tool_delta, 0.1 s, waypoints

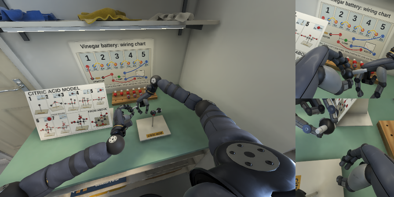R -28 495 460, 13 88 -45, -95 24 21, 22, tips 15 29 124, 24 66 125, 6 66 125, -10 40 66, -21 39 60. L -104 423 405, 45 43 78, 69 38 -61, 25, tips 15 -25 124, 25 -66 126, 6 -65 125, -10 -43 56, -22 -42 51. Base. Head -30 39. Camera 582, 0 64 77, 100 0 0

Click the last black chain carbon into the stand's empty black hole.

R495473539487539507499t500500500i500500500m500499500r500500501l500500500 L500541541501500541486t502491498i498505498m500504499r500500500l500500500 B500500500 E501500
